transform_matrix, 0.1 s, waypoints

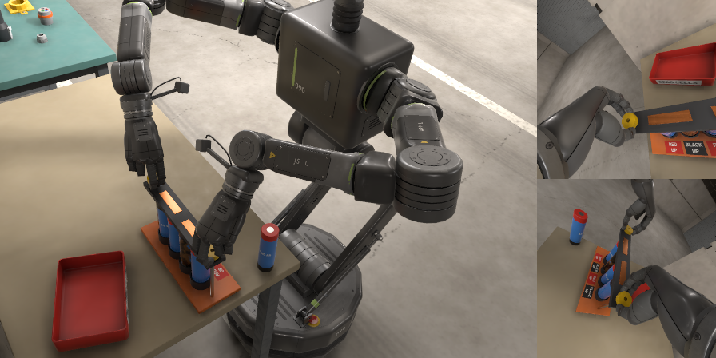R 483 -61 179, 0 -1 -100, 33 94 -1, 23, tips 17 28 124, 23 66 125, 7 67 125, -10 43 56, -22 42 51. L 492 184 179, 0 -1 -100, -94 -35 0, 23, tips 13 -27 124, 25 -65 125, 6 -65 126, -10 -43 56, -22 -42 51. Base. Camera 805 651 925, -49 -52 -69, -78 62 9
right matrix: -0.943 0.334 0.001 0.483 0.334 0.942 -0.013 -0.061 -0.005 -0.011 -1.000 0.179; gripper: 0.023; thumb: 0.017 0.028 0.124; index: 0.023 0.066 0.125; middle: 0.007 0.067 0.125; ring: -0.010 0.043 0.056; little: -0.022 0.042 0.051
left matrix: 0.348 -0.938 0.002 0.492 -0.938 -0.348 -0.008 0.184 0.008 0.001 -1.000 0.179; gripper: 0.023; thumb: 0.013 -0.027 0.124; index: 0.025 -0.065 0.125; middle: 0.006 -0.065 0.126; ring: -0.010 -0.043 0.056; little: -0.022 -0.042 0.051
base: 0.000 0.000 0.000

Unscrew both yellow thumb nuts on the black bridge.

right matrix: -0.912 -0.411 0.006 0.486 -0.411 0.912 -0.004 -0.063 -0.004 -0.006 -1.000 0.179; gripper: 0.008; thumb: 0.013 0.047 0.118; index: 0.023 0.058 0.123; middle: 0.006 0.058 0.122; ring: -0.011 0.043 0.056
left matrix: 0.901 -0.433 -0.003 0.493 -0.433 -0.901 -0.003 0.183 -0.002 0.004 -1.000 0.179; gripper: 0.008; thumb: 0.020 -0.048 0.118; index: 0.022 -0.055 0.122; middle: 0.006 -0.056 0.122; ring: -0.011 -0.043 0.055; little: -0.021 -0.042 0.051
base: 0.000 0.000 0.001
